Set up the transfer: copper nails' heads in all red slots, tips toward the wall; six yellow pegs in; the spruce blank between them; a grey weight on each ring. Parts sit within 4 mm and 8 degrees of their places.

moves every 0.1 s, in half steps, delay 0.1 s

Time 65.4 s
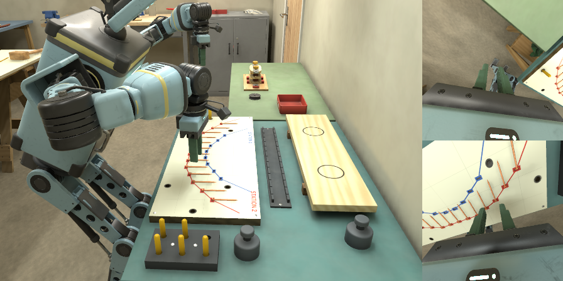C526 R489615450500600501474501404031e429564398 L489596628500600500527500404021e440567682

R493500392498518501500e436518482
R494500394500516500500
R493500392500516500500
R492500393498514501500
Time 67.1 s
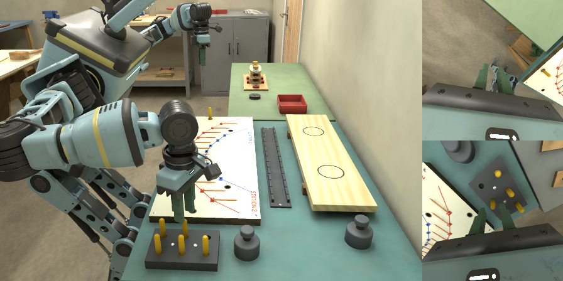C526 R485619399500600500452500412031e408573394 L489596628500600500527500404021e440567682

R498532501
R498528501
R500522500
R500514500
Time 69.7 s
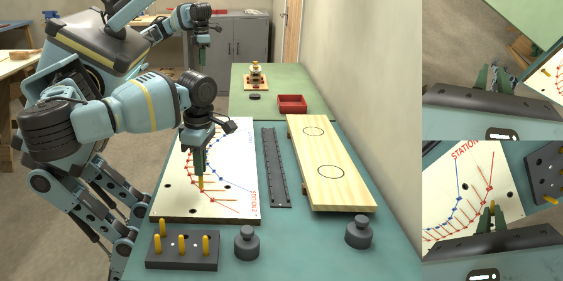C526 R494614440500600500471500404011e432563399 L489596628500600500527500404021e440567682

R523502604500480500500e575472537
R524500602502480499500e576476544
R523500604502480499500e577478550
R525500603502480499500e575480555
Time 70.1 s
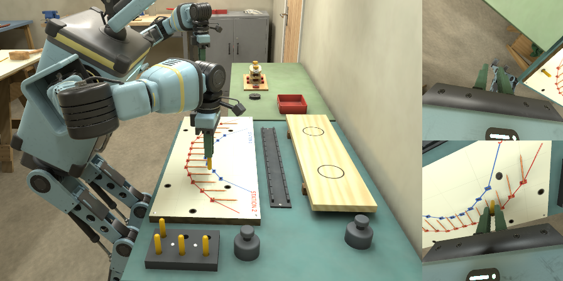C526 R499614464500600500486500401011e449557409 L489596628500600500527500404021e440567682

R524500602500480500500e574482562
R525498603500480500500e573484570
R525500603502480499500e568488574
R523502604502480499500e564492578
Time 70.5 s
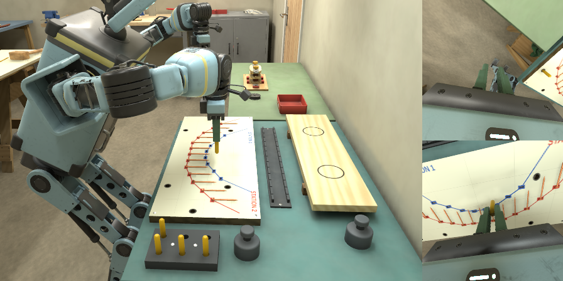C526 R505614486500600499502499400011e465553424 L489596628500600500527500404021e440567682

R522500602500482500500e559494583
R524498602500482500500e554498585
R525500603502484499500e548496592
R525502603502486499500
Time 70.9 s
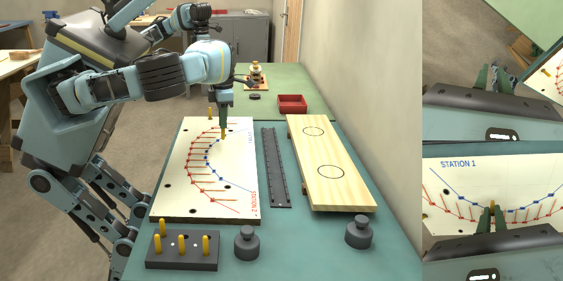C526 R510614509500600500516500401011e477552443 L489596628500600500527500404021e440567682

R525500603500486500500
R521504596500488500500
R518510580501492497500
R515514559501494497500
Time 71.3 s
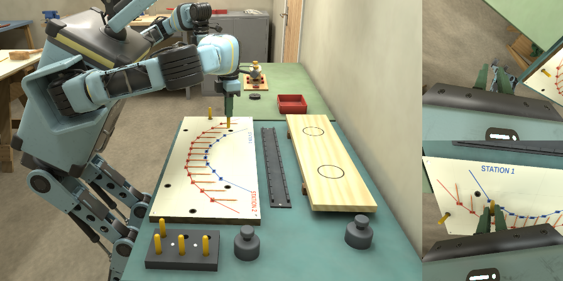C526 R515615531499600500525500403011e484554463 L489596628500600500527500404021e440568682

R509518533
R502520514
R502514504
R500506500
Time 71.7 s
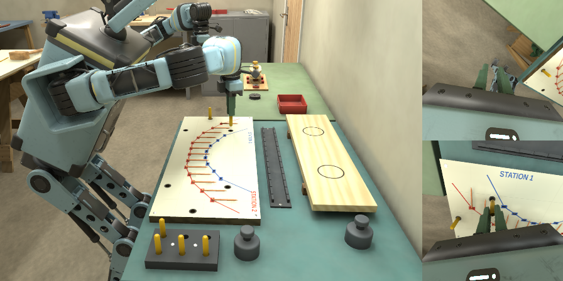C526 R516619537500600500527500404011e486557468 L489596628500600500527500404021e440568682

R500502500
hold
hold
R498510501
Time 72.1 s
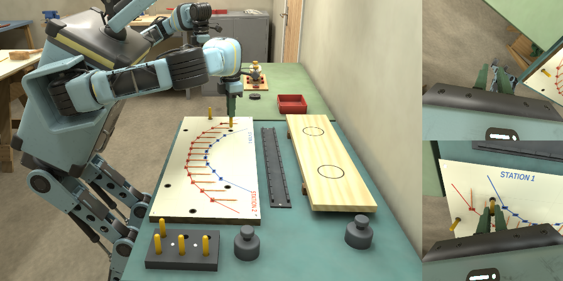C526 R517619538500600500527500404011e486557467 L489596628500600500527500404021e440568682

R498518501
R497522499e502502504
R499522498e501502502
R500522500
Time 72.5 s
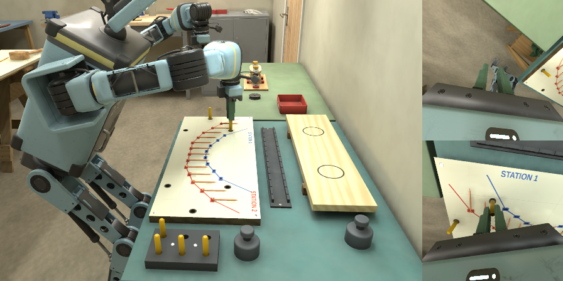C526 R516623538500600500527500404011e486558468 L489596628500600500527500404021e440567682

R500524500
R500514500
R500508500500500500520
hold
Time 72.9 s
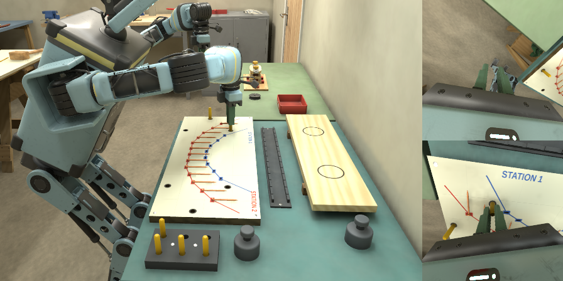C526 R516627538500600500527500404016e486560468 L489596628500600500527500404021e440568682

hold
hold
R500498500
R500486500
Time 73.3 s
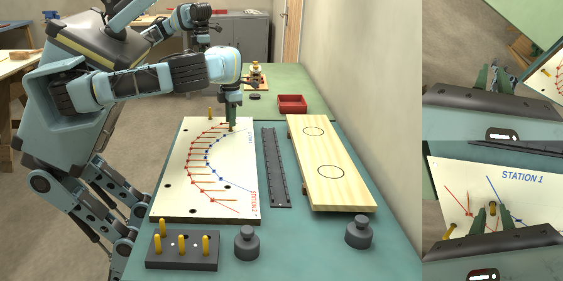C526 R516627538500600500527500404031e486560468 L489596628500600500527500404021e440568682

R499470498
R495454485500502500500
R489446468500506500500
R481458436501510502500
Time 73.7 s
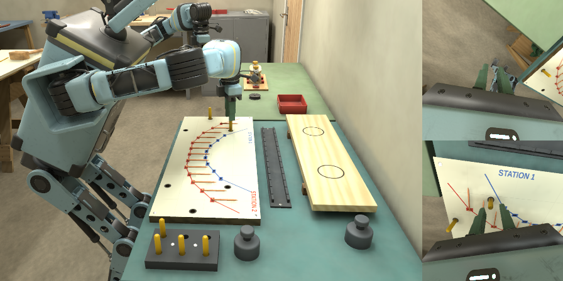C526 R515618534501600500525500403031e485555464 L489596628500600500527500404021e440568682

R471476410501510502500
R467490398500514500500e466486401
R467496398500516500500e458486402
R467500398498516501500
